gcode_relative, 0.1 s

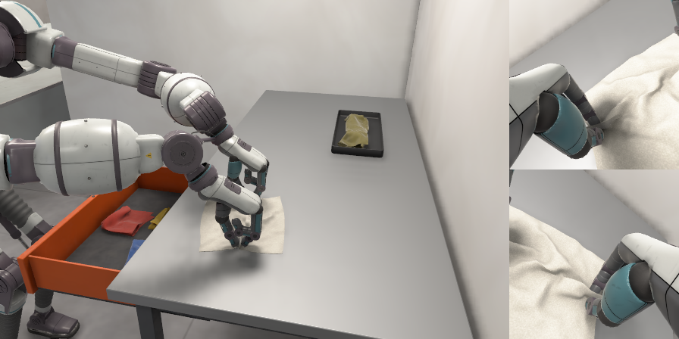R 968 -245 879, -2 0 -100, 99 15 -2, 0, tips 22 48 151, 25 69 152, 9 53 90. L 937 -50 879, -2 -1 -100, -99 -14 2, 0, tips 23 -48 151, 25 -68 152, 9 -56 79. Base. Camera 1188 -982 1435, -22 87 -44, 97 24 0

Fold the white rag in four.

T1 G91 G1 X2.0 Y0.3 Z-0.2
T1 M100 (thumb) 0.3 0.9 -0.2
T1 M100 (middle) 0.0 0.1 -1.5
T2 G91 G1 X1.5 Y-0.2 Z0.0
